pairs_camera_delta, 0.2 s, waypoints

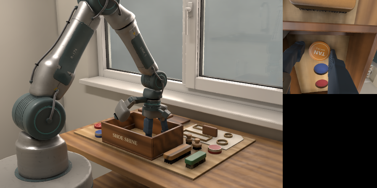R 31 189 1380, -6 98 20, -85 5 -52, 69. Base. Camera 578, -2 -97 -26

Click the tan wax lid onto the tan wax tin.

position x=-2 y=-1 z=-2 rotation rx=-0.1 ry=-0.1 rz=+0.2 | base forward=+0 left=+0 turn_left=+0.0
